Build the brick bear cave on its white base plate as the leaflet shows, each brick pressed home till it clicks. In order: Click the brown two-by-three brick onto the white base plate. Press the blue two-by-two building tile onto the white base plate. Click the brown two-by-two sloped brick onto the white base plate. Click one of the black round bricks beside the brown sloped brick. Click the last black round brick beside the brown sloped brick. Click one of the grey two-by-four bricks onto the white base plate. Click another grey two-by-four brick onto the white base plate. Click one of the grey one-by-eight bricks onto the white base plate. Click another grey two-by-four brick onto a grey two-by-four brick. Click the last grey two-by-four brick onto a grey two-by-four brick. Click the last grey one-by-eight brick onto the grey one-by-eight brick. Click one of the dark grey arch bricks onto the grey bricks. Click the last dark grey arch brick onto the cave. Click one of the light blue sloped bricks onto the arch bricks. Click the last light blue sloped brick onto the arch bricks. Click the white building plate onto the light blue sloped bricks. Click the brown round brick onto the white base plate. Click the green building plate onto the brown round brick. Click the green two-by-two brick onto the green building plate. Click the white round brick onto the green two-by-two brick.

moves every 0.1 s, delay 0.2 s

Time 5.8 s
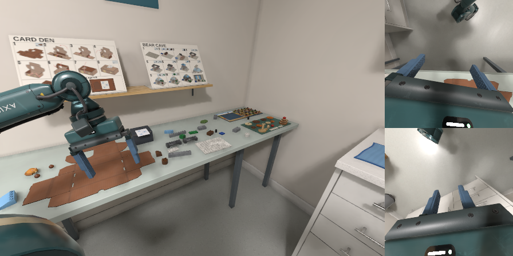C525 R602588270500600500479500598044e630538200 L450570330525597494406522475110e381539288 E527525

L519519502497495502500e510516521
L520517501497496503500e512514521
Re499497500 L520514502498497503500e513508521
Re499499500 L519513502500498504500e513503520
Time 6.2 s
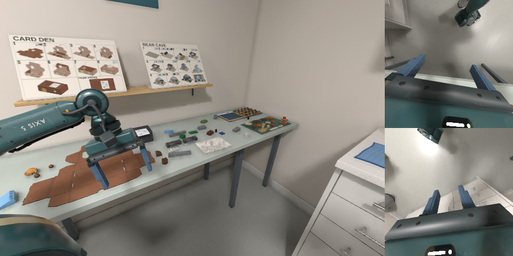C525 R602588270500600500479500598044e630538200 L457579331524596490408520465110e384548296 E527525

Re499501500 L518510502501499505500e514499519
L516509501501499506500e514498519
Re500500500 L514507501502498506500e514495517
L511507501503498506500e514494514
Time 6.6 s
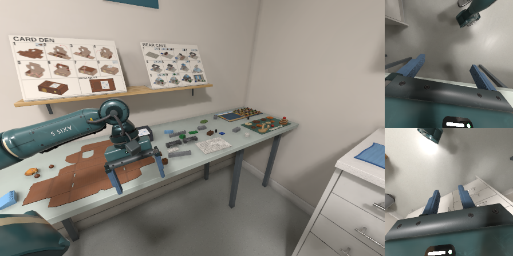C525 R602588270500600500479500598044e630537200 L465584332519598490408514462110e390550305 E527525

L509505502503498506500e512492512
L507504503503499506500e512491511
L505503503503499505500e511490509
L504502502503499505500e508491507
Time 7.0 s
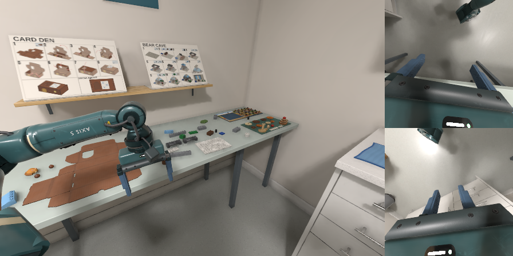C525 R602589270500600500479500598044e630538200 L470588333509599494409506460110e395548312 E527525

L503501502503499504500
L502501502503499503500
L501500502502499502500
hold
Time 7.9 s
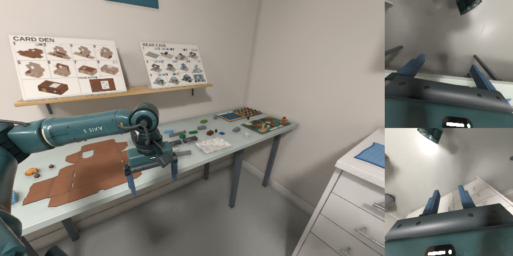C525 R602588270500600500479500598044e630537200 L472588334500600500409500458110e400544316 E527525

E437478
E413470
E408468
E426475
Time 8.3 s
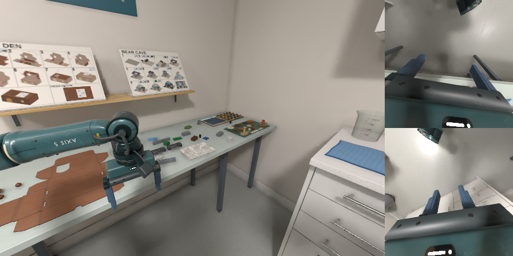C522 R594589285500600500464500593044e633539221 L456589329500600500417500444110e388545299 E518522

hold
hold
hold
hold
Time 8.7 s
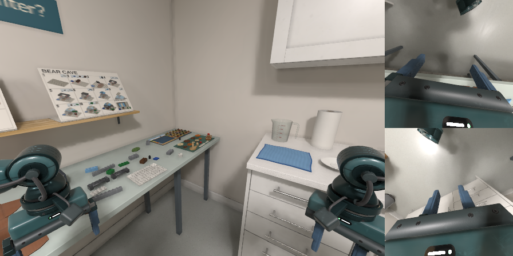C516 R574592310500600500438500579044e629541260 L429592312500600500437500422110e372547263 E501516

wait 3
B501500501
B505498505
B511495510
B518492516
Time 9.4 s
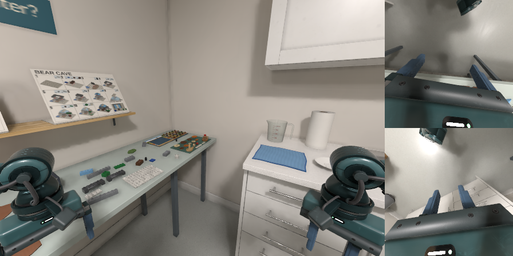C516 R573592311500600500437500578044e629541262 L428592311500600500438500422110e371547262 E500516

B524490522
B530487528
B535485533
B541483537
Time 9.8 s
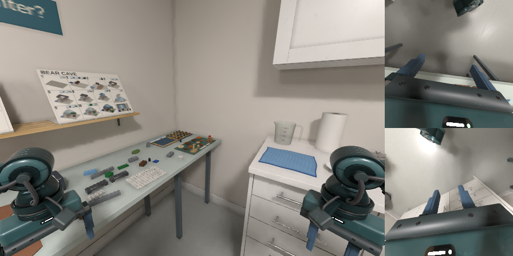C516 R573592311500600500437500578044e629541262 L428592311500600500438500422110e371547262 E500516

B546482542
B550480546
B554478550
B558477554
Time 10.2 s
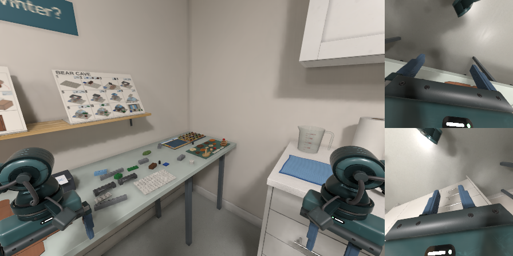C516 R573592311500600500437500578044e629541262 L428592311500600500438500422110e371547262 E500516

B562476557
B564475559
B567475560
B568474562
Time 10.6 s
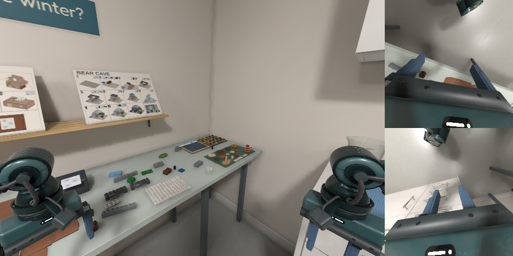C516 R573592311500600500437500578044e629541262 L428592311500600500438500422110e371547262 E500516

B569474563
B569474563
B568474562
B567474562
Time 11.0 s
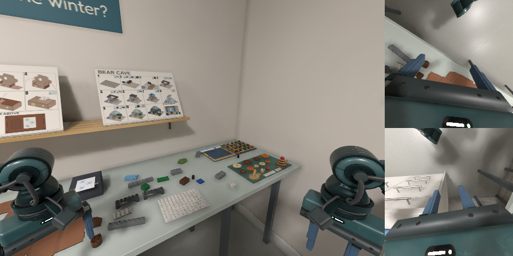C516 R572592311500600500437500578044e629541262 L428592311500600500438500422110e371547262 E500516

B566475561
B564475558
B561476556
B558477553
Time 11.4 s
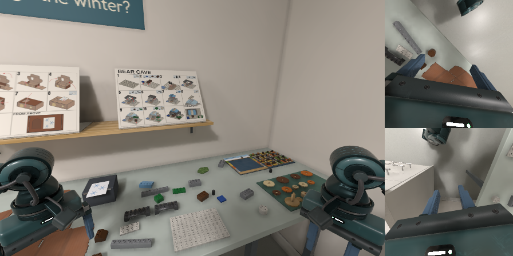C516 R572592311500600500437500578044e629541262 L428592311500600500438500422110e371547262 E500516

B554479550
B549480546
B544482541
B540484536
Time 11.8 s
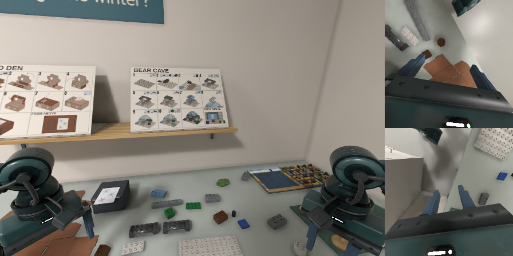C516 R572592311500600500437500578044e629541262 L428592311500600500438500422110e371547261 E500516

B535486532
B529488527
B522490521
B516493515
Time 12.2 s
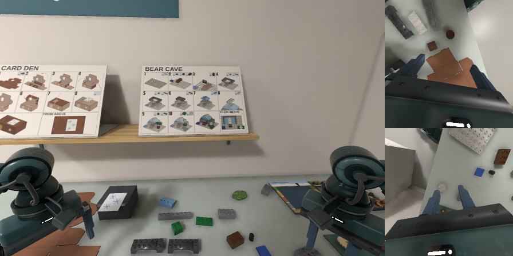C516 R573592311500600500437500578044e629541261 L428592311500600500438500422110e371547261 E500516

B510496509
hold
hold
hold
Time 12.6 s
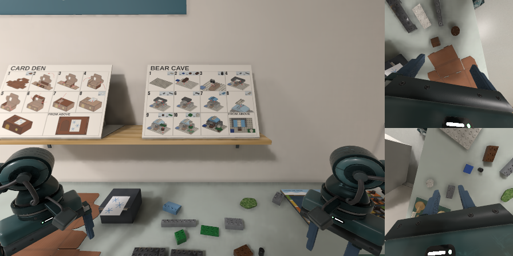C516 R573592311500600500437500578044e629541261 L428592311500600500438500422110e371547261 E500516

E500508
E500532
E500564
E500592
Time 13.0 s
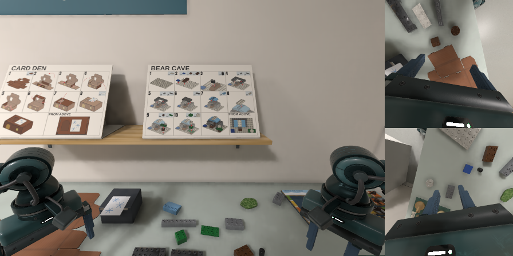C517 R573592311500600500437500578044e629541262 L428592311500600500438500422110e371547262 E500516

E500601
E500588
E500558
hold
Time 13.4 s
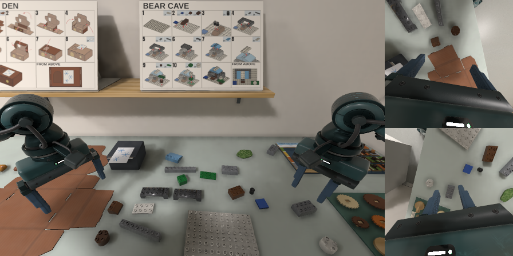C535 R573585311500600500437500578044e629534262 L428585311500600500438500422110e371540262 E500534

hold
hold
hold
hold
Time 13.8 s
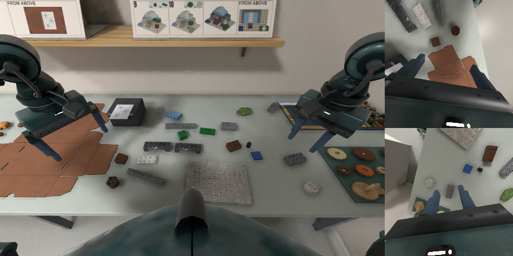C546 R573580313500600500437500578044e629530263 L428581312500600500438500422110e371536263 E500546

hold
E502499
E517495
E544486
E578476
E610467
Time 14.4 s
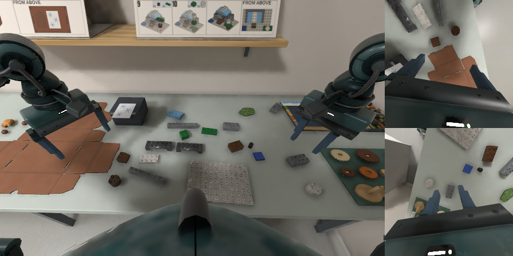C546 R575581310500600500440500580044e630530259 L430581315500600500435500424110e372536268 E502545

E631461
E639458
E633460
E613466
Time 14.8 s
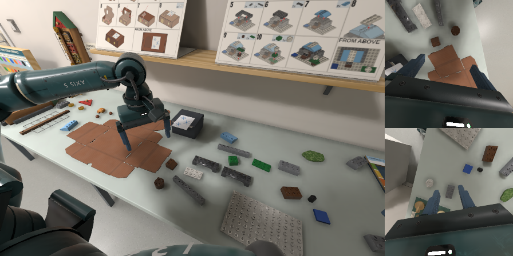C538 R603583268500600500481500598044e630533197 L475584336500600500408500460110e402539319 E528537

E582476
hold
hold
hold
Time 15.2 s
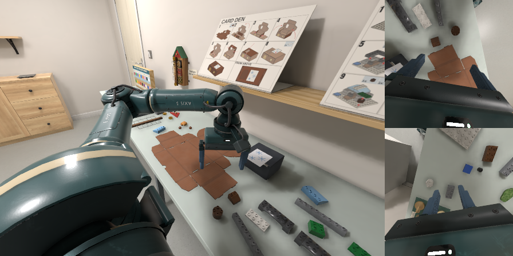C530 R610586217500600500527500596044e602536142 L526587335500600500400500506110e453542353 E555529

hold
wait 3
E497500
E483502
E460506
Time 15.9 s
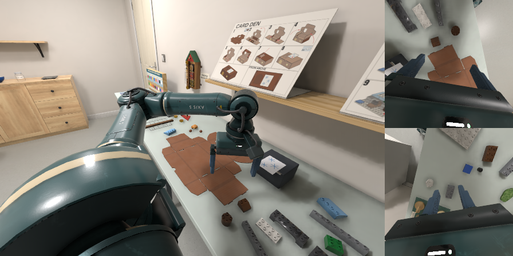C529 R609587212500600500532500595044e598536138 L531587334500600500400500510110e459542355 E557529

E432510
E403515
E378518
E356522
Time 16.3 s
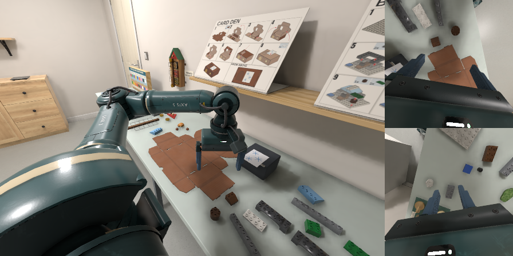C530 R610586227500600500519500598044e609535152 L516586337500600500400500496110e442542348 E550530

E340524
E330525
E326526
E329526
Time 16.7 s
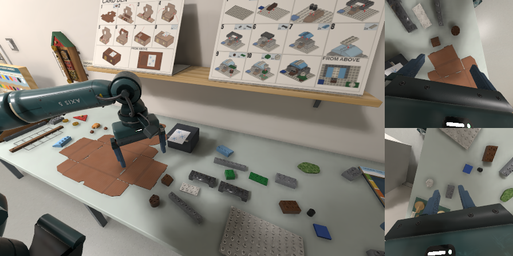C535 R593584287500600500463500593044e633534223 L455585329500600500418500443110e386540298 E517535

E338525
E353522
E373519
E398515
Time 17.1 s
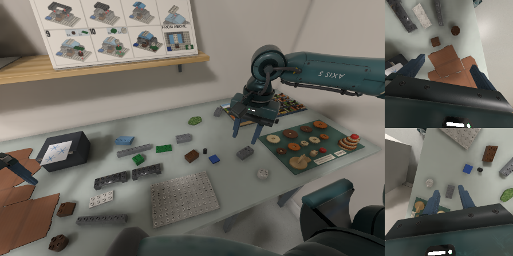C542 R530582335500600500410500544044e602531314 L399582273500600500477500403110e369537204 E475541

E427511
E457506
hold
hold
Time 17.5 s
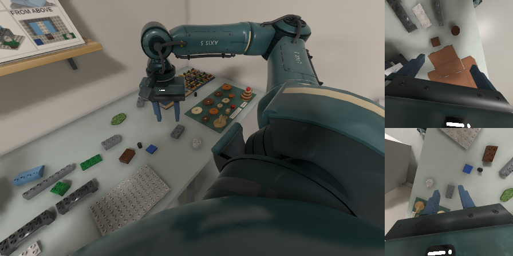C546 R478581337500600500400500496044e551530353 L391581221500600500526500403110e396536146 E447545

hold
hold
hold
hold
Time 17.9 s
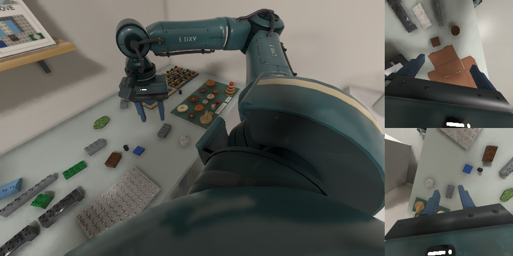C546 R470580335500600500401500489044e542530356 L392580213500600500532500405110e402536139 E443546

E502500
E517500
E544500
E578500
E609500
E631500
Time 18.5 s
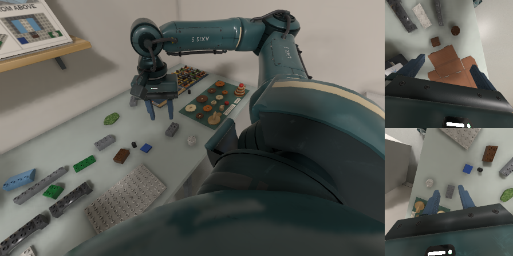C546 R481580338500600500400500499044e554530351 L391580224500600500523500403110e394536149 E448546

E639500
E633500
E613500
E582500
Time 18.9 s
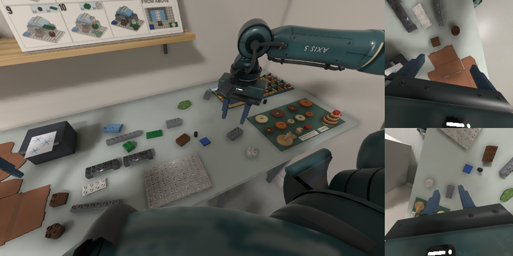C546 R539580333500600500414500551044e609530306 L403580282500600500469500405110e368536216 E479546

hold
hold
hold
hold
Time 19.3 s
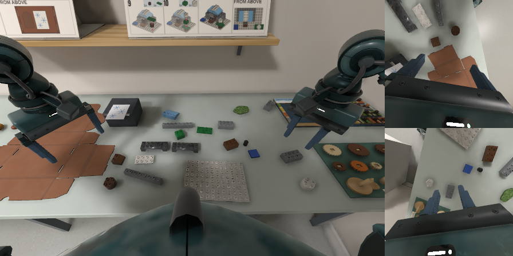C546 R572580313500600500436500577044e629530265 L427580311500600500439500421110e371536262 E499546

hold
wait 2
R495501503500502500500
R488503508500504500500
R478507516500506500500
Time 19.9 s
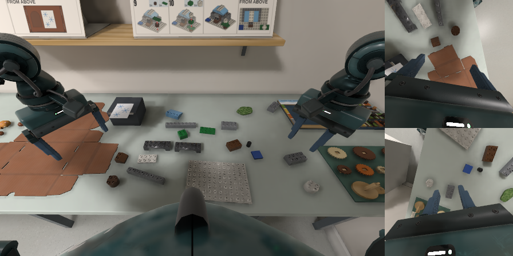C546 R572580313500600500438500578044e629530263 L428580312500600500438500422110e371536263 E500546

R470510522500507500500
R463514526500508500500
R460516528500508500500
R459520528500507500500e466496541
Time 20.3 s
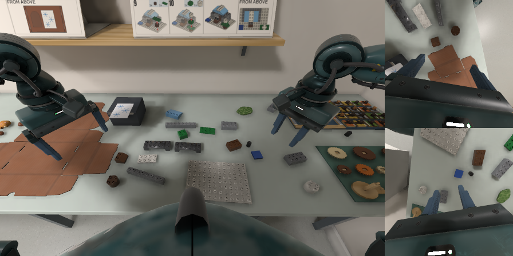C546 R562584320500600499445500583044e624527273 L428580312500600500438500422110e371536263 E500546

R461522527501507500500
R464526525501507500500
R468530522501507500500
R477531517501506500500
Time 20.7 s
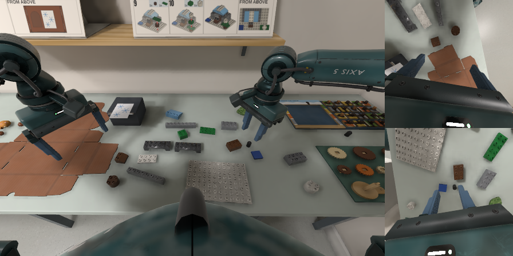C546 R545593332500600499454501589044e610526291 L428581312500600500438500422110e371536263 E500546

R486528511500504500500
R493521505500502501500
R497513502
R500506501
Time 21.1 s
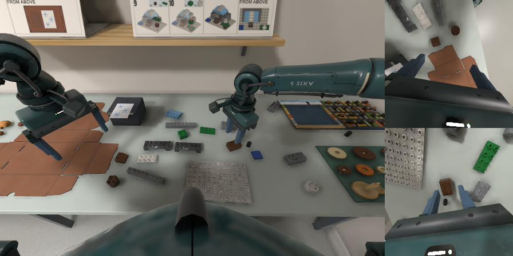C546 R536605338501600499461501592044e599531300 L428581312500600500438500422110e371536263 E500546

hold
hold
hold
hold
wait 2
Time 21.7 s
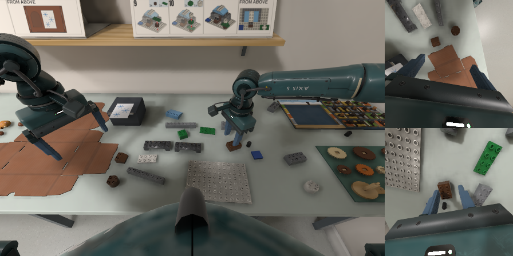C546 R536607338500600500461500592044e598533301 L428581312500600500438500422110e371536263 E500546

R500500501
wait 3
R503501498500501500500
R506503496500502499500
R508507496500502499500
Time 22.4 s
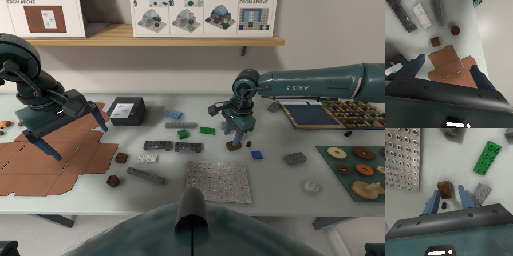C546 R536607338500600500462500592044e598533301 L428581312500600500438500422110e371536263 E500546

R507511496501502500500
R505513497
R502512498500501500500
R500509500e497501502
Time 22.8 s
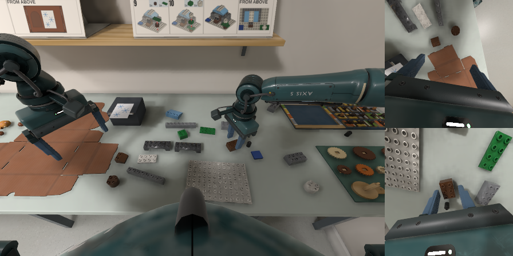C546 R539611337500600500464500593044e600534300 L428581312500600500438500422110e371536263 E500546

R500506501
hold
R500501500
hold
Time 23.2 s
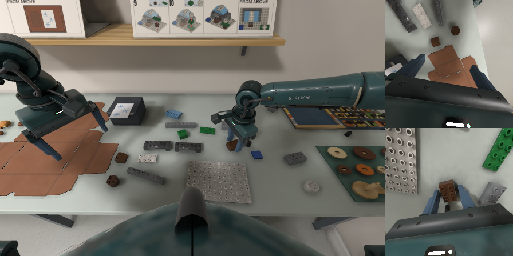C546 R539614337500600500465500594044e600535300 L428580312500600500438500422110e371536263 E500546

hold
R500500500500500500460
R500500500500500500460
R500500500500500500462
hold
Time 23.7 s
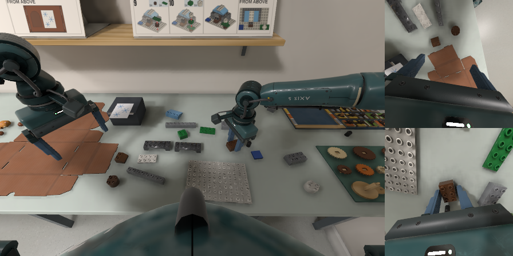C546 R539614337500600500465500594034e600535300 L428580312500600500438500422110e371536263 E500546

hold
hold
R500493500
R499486499500499500500
R497480496500493500500
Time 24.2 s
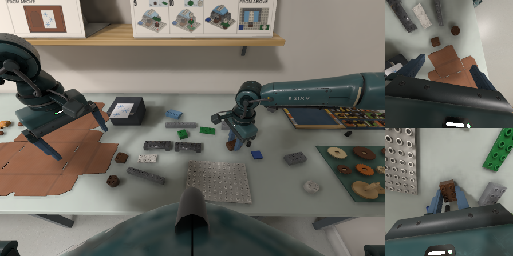C546 R539614337501600500465500594030e600535300 L428580312500600500438500422110e371536263 E500546

R494478492500486500500
R489483484500479500500
R484490478500474500500
R480496472499471500500
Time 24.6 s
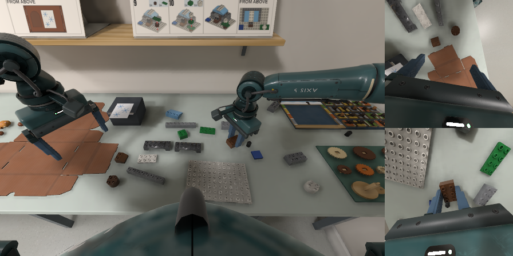C546 R537606334500600501452500588030e601532299 L428580312500600500438500422110e371536263 E500546

R477498468499471500500
R475500466499471500500e488495507
R475501466499471500500
R477503468500471501500
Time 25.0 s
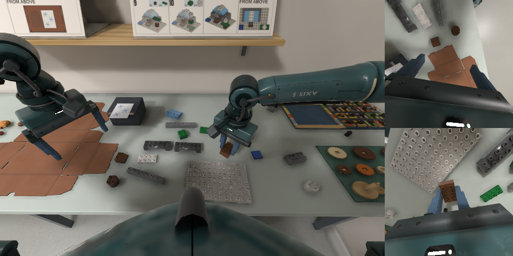C546 R528604322500600500420500560030e598531300 L428580312500600500438500422110e371536263 E500546

R480505472500473501500
R485506479499477500500
R489506485499481500500
R493507491500487501500
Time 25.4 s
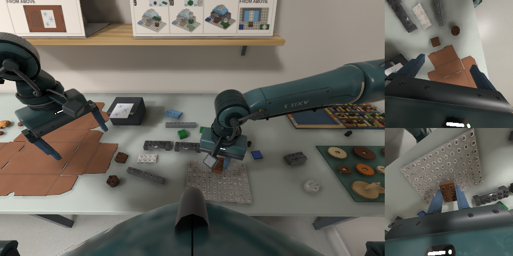C546 R519605309500600500403500523030e592530304 L428580312500600500438500422110e371536263 E500546

R497506495500493501500
R499504498
hold
hold
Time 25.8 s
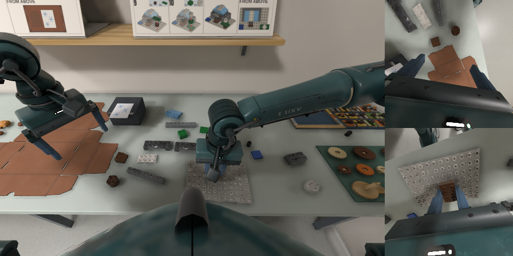C546 R516608305500600500400500506030e589532306 L428580312500600500438500422110e371536263 E500546

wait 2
R499503500501501500500
R499506501
R499508501501501500500
R499508501
